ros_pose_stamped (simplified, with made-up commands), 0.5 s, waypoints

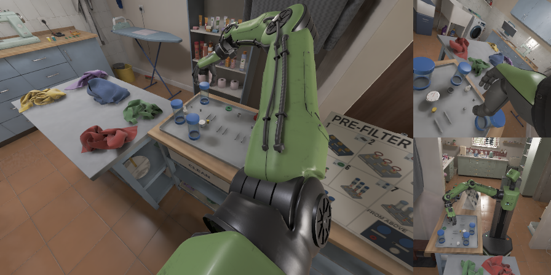R 530 -532 192, 8 4 -100, 82 57 8, 51, tips 15 14 124, 24 80 126, 6 80 126, -10 40 66. Base. Head -49 48. Camera 101 -59 514, 44 -50 -75, -75 -66 0
pose: {position: {x: 0.5303, y: -0.5321, z: 0.1921}, orientation: {x: 0.461, y: 0.886, z: 0.034, w: 0.025}}
gripper: {position: 0.0511}
thumb: {thumb_x: 0.0149, thumb_y: 0.0138, thumb_z: 0.1241}
index: {index_x: 0.0240, index_y: 0.0798, index_z: 0.1256}
middle: {middle_x: 0.0065, middle_y: 0.0798, middle_z: 0.1256}
ring: {ring_x: -0.0098, ring_y: 0.0402, ring_z: 0.0660}
base: {forward: 0.0000, left: 0.0000, turn_left: 0.000}
head: {pan: -0.850, tilt: 0.845}

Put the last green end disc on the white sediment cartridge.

pose: {position: {x: 0.4519, y: -0.6572, z: 0.0575}, orientation: {x: 0.638, y: 0.770, z: 0.000, w: 0.001}}
gripper: {position: 0.0513}
thumb: {thumb_x: 0.0150, thumb_y: 0.0143, thumb_z: 0.1241}
index: {index_x: 0.0240, index_y: 0.0806, index_z: 0.1255}
ring: {ring_x: -0.0099, ring_y: 0.0405, ring_z: 0.0659}
base: {forward: -0.0002, left: 0.0000, turn_left: -0.001}
head: {pan: -0.849, tilt: 0.845}
